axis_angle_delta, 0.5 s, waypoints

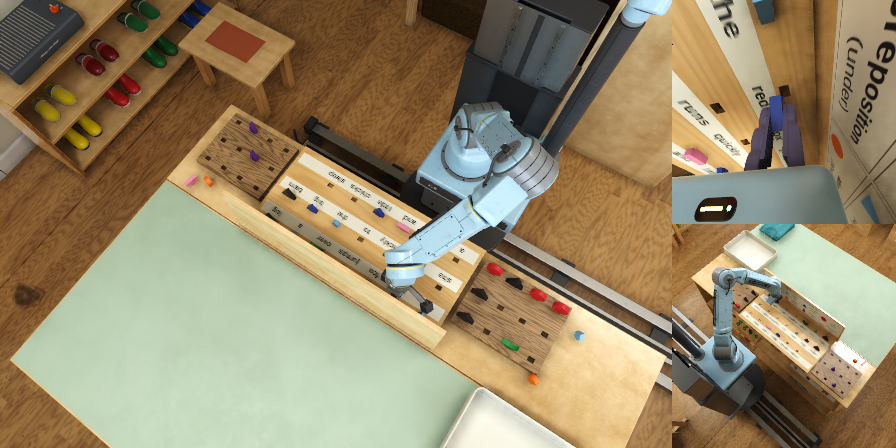R 551 46 46, 12 0 -99, 99 1 12, 11. Base. Camera 863 173 1342, -27 -26 -93, -57 82 -6

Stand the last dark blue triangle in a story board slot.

position: 0.7 0.0 -0.7; gripper: 0.0
base: 0.0 0.0 0.0
